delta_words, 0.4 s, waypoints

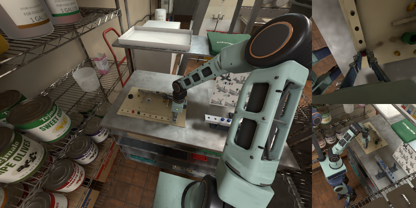R 122 634 436, 0 100 0, 23 0 97, 18. Base. Camera 678, 0 75 66, 100 0 0

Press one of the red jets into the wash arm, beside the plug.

R right 32 up 61 near 6 close 18
